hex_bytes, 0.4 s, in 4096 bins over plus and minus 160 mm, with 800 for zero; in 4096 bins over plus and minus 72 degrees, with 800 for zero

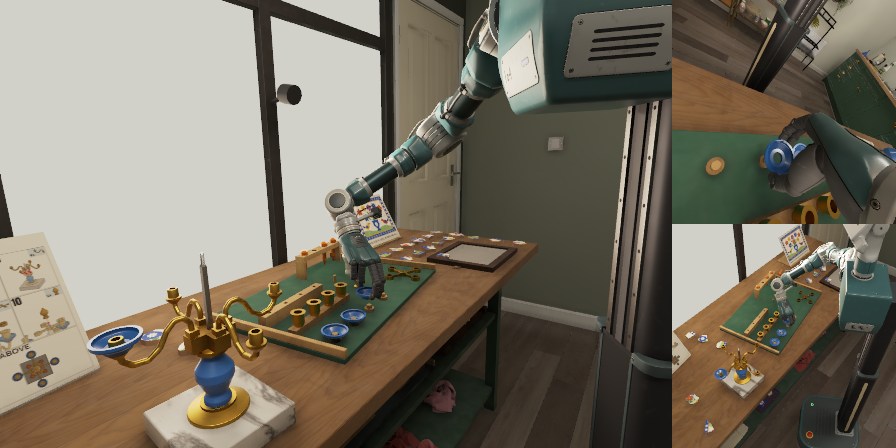R 63 330 853, -1 100 0, 46 0 -89, 50, tips 15 14 124, 24 79 125, 6 79 125, -10 41 57, -21 40 52. Base. Camera 399, -1 19 98, 100 4 0

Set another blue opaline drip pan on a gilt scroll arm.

52E88A5327F17FE9A2A2D8008008008008008008008008007F58127F0800800800800800800
